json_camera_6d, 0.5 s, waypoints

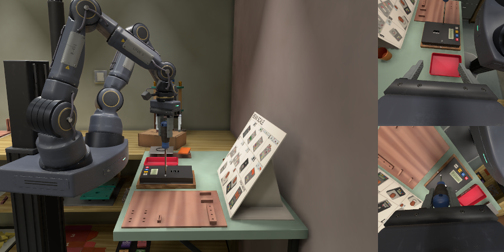R -86 27 1114, -1 98 20, -79 -13 60, 32. L -95 13 1402, 2 83 -56, -100 0 -3, 89. Base. Camera 443, 1 -98 -19
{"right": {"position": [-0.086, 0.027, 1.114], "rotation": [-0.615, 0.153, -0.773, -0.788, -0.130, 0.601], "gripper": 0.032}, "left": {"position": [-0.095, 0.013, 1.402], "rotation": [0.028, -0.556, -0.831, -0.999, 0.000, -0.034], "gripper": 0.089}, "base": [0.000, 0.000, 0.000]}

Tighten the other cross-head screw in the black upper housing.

{"right": {"position": [-0.086, 0.025, 1.113], "rotation": [0.413, 0.182, -0.892, -0.911, 0.070, -0.407], "gripper": 0.000}, "left": {"position": [-0.095, 0.013, 1.402], "rotation": [0.028, -0.555, -0.831, -0.999, 0.001, -0.034], "gripper": 0.089}, "base": [0.000, 0.000, 0.000]}
